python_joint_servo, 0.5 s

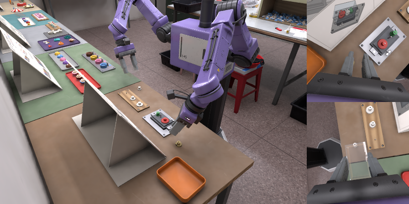R joints 169 44 17 123 -11 -59 140, 425 -177 96, 8 44 -89, 98 -18 0, 50. L joints 143 -6 -19 88 70 -71 97, 590 249 63, 20 -40 -89, -90 -43 0, 25. Torso joints 571. Base. Camera 1062 604 601, -58 -57 -58, -69 72 -2
right.servo_j([2.941, 0.770, 0.297, 2.147, -0.190, -1.023, 2.448])
right.gripper.move(0.050)
left.servo_j([2.494, -0.102, -0.337, 1.541, 1.214, -1.247, 1.697])
left.gripper.move(0.025)
torso.move(0.571)
base.move(0.000, 0.000, 0.000)

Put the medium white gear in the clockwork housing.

right.servo_j([2.943, 0.772, 0.296, 2.147, -0.190, -1.024, 2.447])
right.gripper.move(0.040)
left.servo_j([2.689, -0.241, -0.023, 1.737, 1.104, -0.984, 1.904])
left.gripper.move(0.029)
